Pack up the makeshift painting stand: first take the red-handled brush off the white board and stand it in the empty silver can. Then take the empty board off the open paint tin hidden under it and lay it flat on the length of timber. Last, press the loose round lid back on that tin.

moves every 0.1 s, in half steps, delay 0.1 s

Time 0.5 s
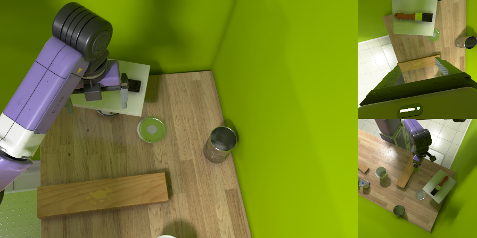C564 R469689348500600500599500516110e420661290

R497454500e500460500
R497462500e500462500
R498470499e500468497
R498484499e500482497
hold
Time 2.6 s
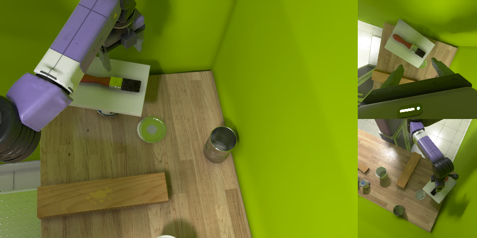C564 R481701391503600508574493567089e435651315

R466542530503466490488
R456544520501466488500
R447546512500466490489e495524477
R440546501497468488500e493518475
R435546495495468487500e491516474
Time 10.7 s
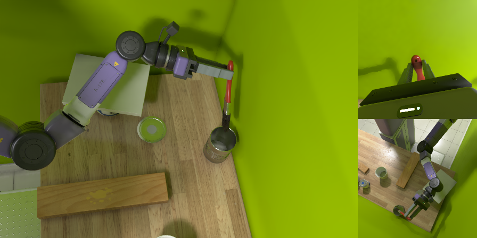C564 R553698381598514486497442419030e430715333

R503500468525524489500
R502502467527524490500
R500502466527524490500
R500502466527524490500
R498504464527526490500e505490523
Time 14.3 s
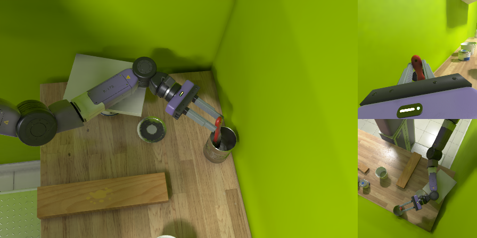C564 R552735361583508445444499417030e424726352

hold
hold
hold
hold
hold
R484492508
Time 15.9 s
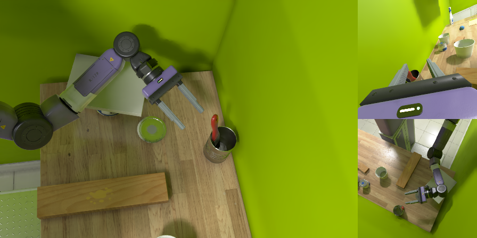C564 R530723357568526432427523436060e421730351

R433494474528520488500
R427504475529518487500
R423510480530514482500e460540487
R418518484528512481500
R415524488528508478500
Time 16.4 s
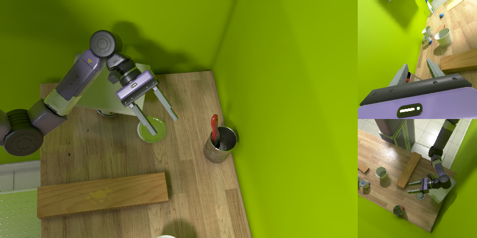C564 R510724352562537431424549457060e413739350

R413530494527504475500
R412532499526500474500
R412534506525496476500e387564493
R413536512523492475500e371558499
R417536517521488473500e351552509
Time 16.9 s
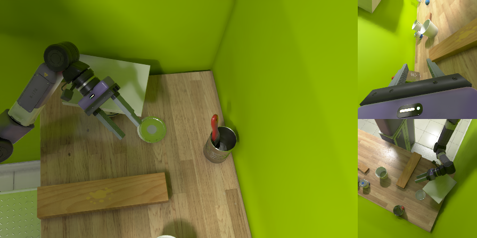C564 R486733352572538442438574472060e388756348

R419534521520484475500
R423530526519482477500
R426528531519480477500
R428524535516478477500
R432520537516476477500
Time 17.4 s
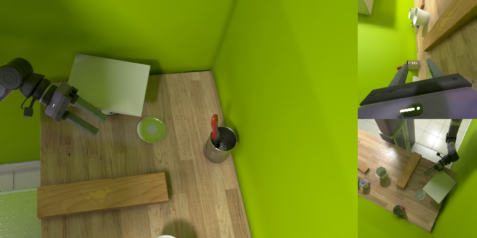C564 R465742359588530462461590480060e342765355

R435518540517474480500
R437516544516474482500
R439512545516472482500
R440508546516470482500
R444506548514470483500
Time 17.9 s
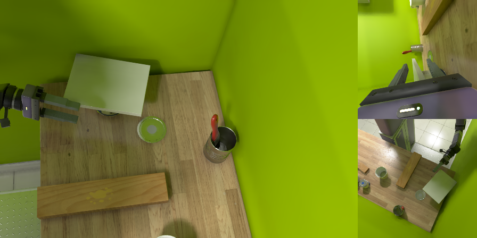C564 R447747371598516490483598487060e303754356

R445504549515470486500
R448500549514470488500
R452498547512472487500
R462498539510476490500
R472498529507482493500
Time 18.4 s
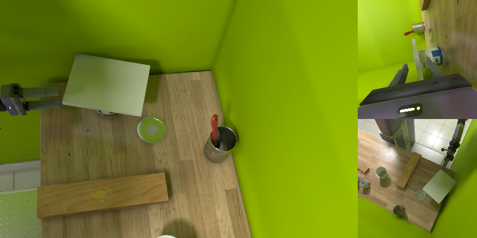C564 R432748385598503518497600497060e285742349

R484498516505490496500
hold
hold
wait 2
R503498500
R504500501
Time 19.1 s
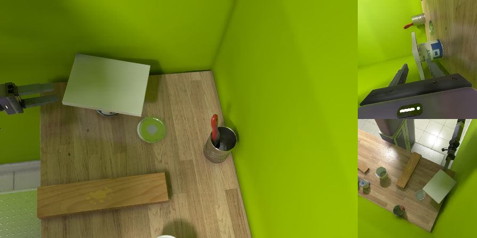C564 R430748388597500524500600500060e282740347

R504500501
hold
hold
R515500503
R529500508
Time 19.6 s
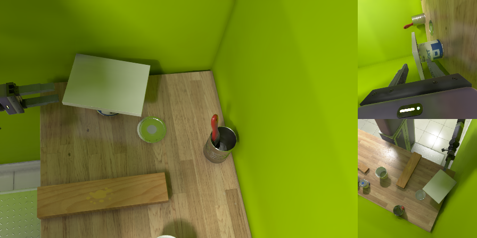C564 R430748388597500524500600500060e283741347

R542498510
R548498512
R552498513
R552498513
R543500511
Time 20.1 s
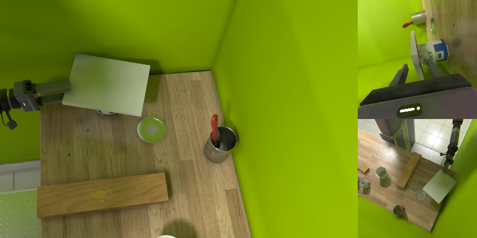C564 R443748391597500524500600500060e296751343

R531500508
R517498504
hold
hold
R500498500500500500460
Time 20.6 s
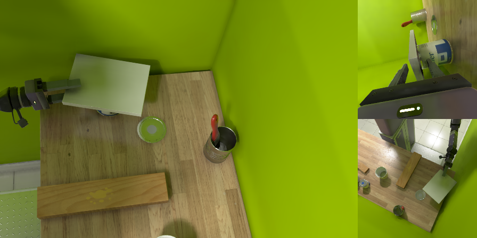C564 R449748393597500524500600500060e305755342

R501498498500500500460
R501498498500500500460
R500498500500500500466
hold
hold
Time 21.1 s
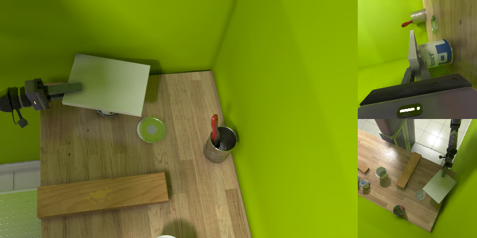C564 R449748393597500524500600500018e305755342

hold
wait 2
R501486496
R504474491500502500500e516506474
R515462476502508501500e521508488
R525458461503514500500
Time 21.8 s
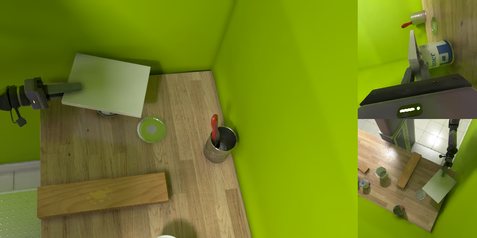C564 R449745391597503523497600500018e307756339

R535462444504522501500
R542470431506530502500
R543478423505534503500
R540484420504532505500
R534488421504532505500
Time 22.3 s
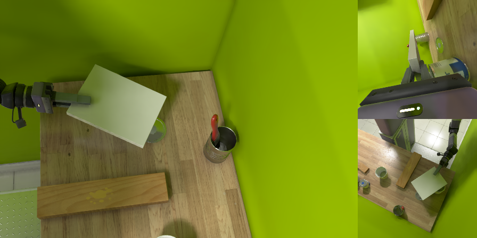C564 R459739374599511496490599505018e315760346

R529494422502534504500
R521500422502534504500
R515504424503534502500
R509510425502534501500
R502514428502534501500
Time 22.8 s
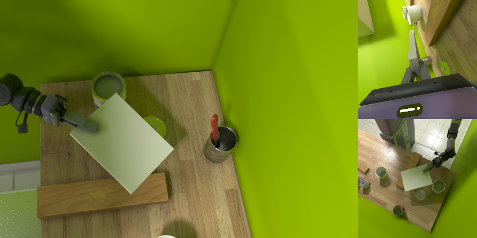C564 R465740352591519464485598513018e329764351

R496520430500534500500
R490526434500534497500
R486532444502532494500
R485532452501530491500
R487528466503524490500
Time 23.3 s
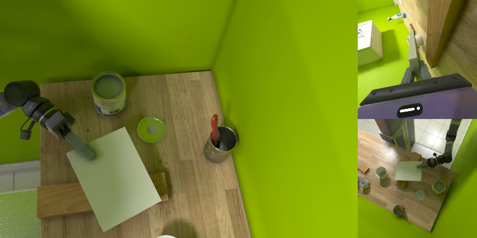C564 R462748334574521437490597520018e336765352

R493520478503516490500
R497508490500508493500
R498498496
hold
R498496499495500497500
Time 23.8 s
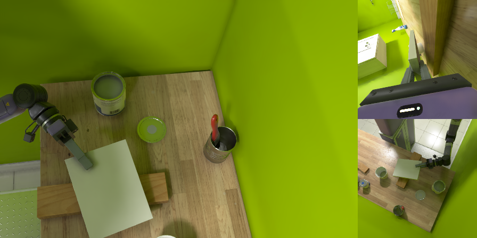C564 R461753330568519429496597523018e338765352

R500496500
hold
hold
hold
R498494499
R497492498495500497500
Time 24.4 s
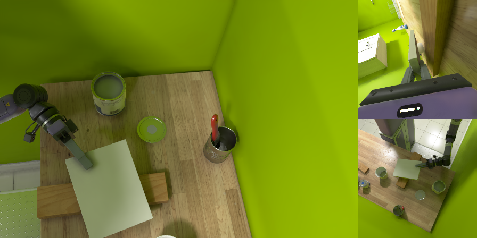C564 R461753331568518429496598522018e338765352

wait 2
R500496500
hold
R500502500
R501512498
R500522497
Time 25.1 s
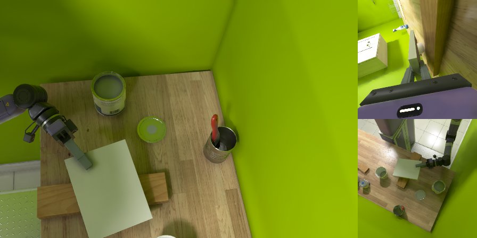C564 R461753330568518429497598521018e337765352

R498528499
R500526500
R500516500
R498508499
hold
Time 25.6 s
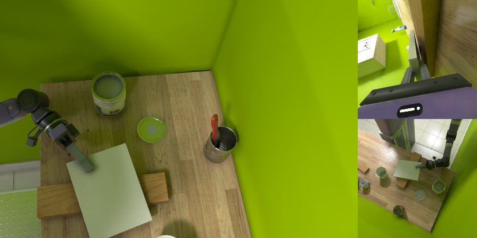C564 R461761330568518429497598521018e335764351

hold
hold
R500496500500500500540
R500496500500500500540
R501496498498500499540
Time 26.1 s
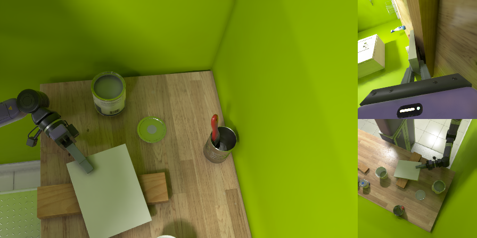C564 R461761330568519429496597522024e335764351

R500500500498500499540
R500498500498500499540
R500498500500500500530
hold
hold
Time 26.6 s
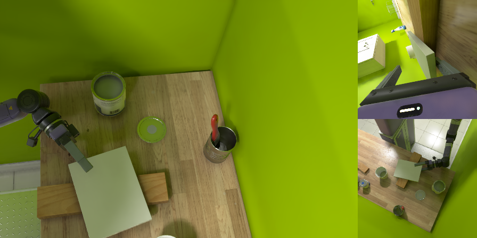C564 R461761330568518429496598521105e335764351

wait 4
R498500499
hold
hold
R500498500
hold
R498498503
R488496513
R473494527
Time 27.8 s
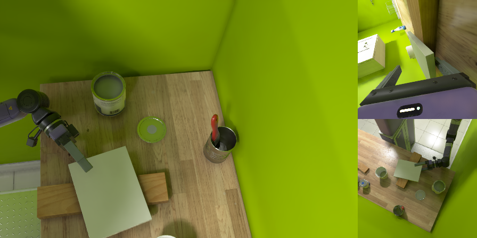C564 R461761331568518429496598521105e335764351

R459494540500498500500
R454492548500496503500
R461490548500492507500e472496505
R477490543498488513505e477496505
R499492536499482519500
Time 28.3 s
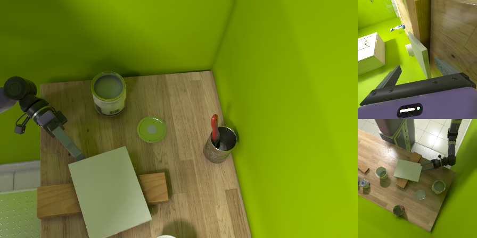C564 R451760342570520432493597521105e328763352

R520496534500476524500
R540498531499474526500
R551500532500476527500
R560504533499476529500
R567506533499476529500
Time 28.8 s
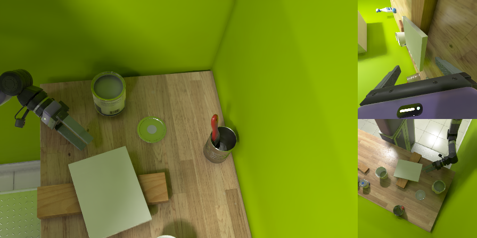C564 R457759351576536446467593516110e334764352

R568506532501476530500
R570508530502476531500
R570510530502476531500
R570510530502478531500
R566510528502478531500
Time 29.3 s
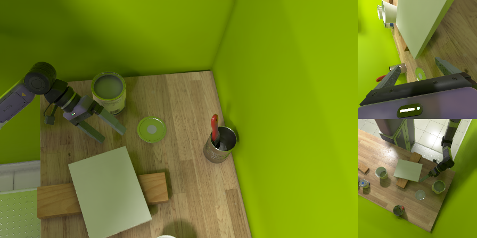C564 R476762360573558463440579506110e360764351

R562512527502478531500e600472490
R559512525504478530500
R554512521504478530500
R548510522504478532500
R542510520504478532500
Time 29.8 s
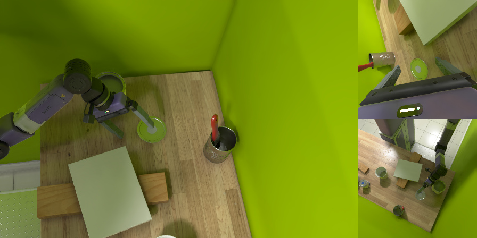C564 R494766367559578478419559492110e388756350

R536512518505478531500
R530512516504480530500
R525510513502480531500
R519510511504480532500
R512510511505480531500
